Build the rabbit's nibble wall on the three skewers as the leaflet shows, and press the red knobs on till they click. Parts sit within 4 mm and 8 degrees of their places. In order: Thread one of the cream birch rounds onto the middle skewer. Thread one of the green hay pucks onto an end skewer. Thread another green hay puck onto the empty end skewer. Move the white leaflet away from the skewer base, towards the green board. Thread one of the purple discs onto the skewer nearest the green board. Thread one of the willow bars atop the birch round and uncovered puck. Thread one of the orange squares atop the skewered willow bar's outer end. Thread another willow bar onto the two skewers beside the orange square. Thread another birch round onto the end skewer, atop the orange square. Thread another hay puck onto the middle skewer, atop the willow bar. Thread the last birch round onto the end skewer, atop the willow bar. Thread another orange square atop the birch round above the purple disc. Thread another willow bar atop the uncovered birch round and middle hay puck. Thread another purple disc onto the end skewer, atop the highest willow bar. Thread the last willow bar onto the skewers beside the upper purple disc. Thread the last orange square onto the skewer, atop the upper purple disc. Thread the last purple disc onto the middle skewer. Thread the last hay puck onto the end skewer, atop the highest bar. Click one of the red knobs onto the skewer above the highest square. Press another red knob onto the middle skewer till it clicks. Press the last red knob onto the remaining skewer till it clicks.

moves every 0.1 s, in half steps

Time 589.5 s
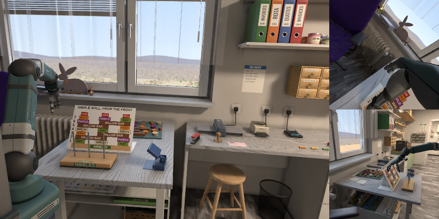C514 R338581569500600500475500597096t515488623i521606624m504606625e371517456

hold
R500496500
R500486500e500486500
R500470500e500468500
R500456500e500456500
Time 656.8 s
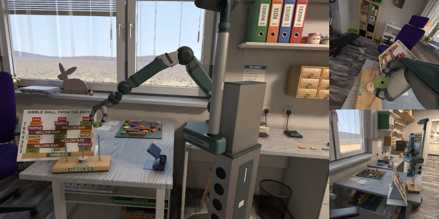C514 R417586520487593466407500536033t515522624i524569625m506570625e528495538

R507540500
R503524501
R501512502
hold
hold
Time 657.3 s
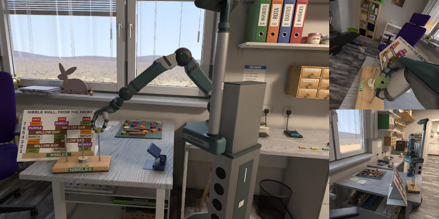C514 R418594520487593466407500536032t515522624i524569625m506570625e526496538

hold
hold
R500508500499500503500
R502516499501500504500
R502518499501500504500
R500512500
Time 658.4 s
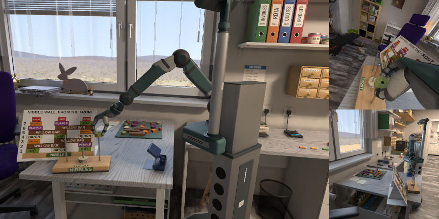C514 R418599520485593466407498535032t515522624i524569625m506570625e524498537

hold
Rt501516497m500490496
hold
R500502500
R500514500
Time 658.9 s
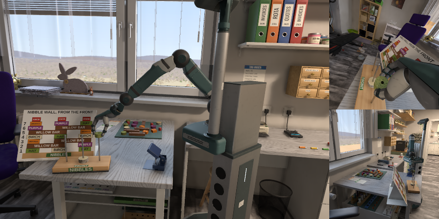C514 R418600520485593466407498536033t515521624i524568625m506570625e524499537

R500530500
R500552500
R500568500
R500578500
R500578500
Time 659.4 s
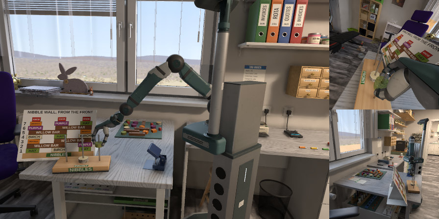C514 R418616520485593466407498535033t515521624i524568625m506570625e517505537

R503580501
R501576502
R500566500
R500552500
R501536502
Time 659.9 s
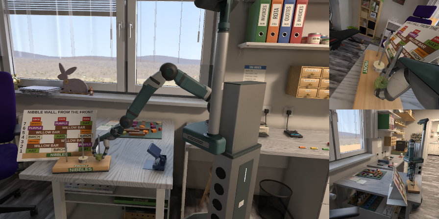C514 R418633520485593466407498535033t515521624i524568625m506570625e509516536

R501524502
R500514500
R500508500
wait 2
Rt501513498i500495499m499493498
R500498500t500504499i500498499m500498499
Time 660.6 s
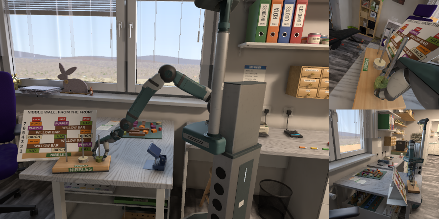C514 R418636520485593466407498536033t515521624i524568625m506570625e507518536

Rt500499500i500501500m500501500
R500496500t500497500i500503500m500503500
R501490502t500495500i500505500m500505500
R502482503t500490500i500512500m500511500
R507474514502500499500t500494500i500510500m500508500
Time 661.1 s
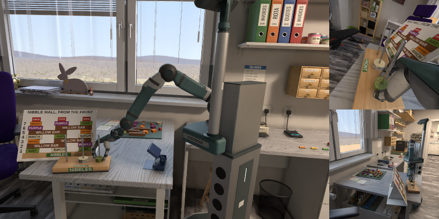C514 R418634521485593466407498536045t515515624i524575625m506577625e508517536

R514470532506498498500
R526468560511498495500
R536470585515498494500
R537476598519496492500
R538482602520494491500
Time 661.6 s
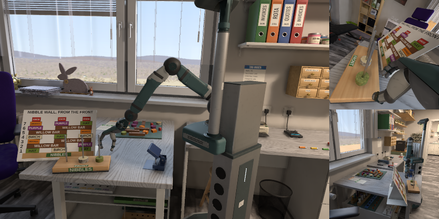C514 R425626537489596476406497533054t515512624i524581625m506581625e514508543

R534488603520492491500
R532490604522492493500
R527492607523490492500
R522492608523490492500
R518496609524488493500
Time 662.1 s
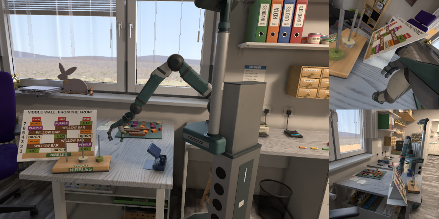C514 R433624564497600494403499526054t515512624i524581625m506581625e519504553

R513498612523488494500
R509502613523488494500
R503502611523488494500
R500504611524488496500
R499506612522490497500
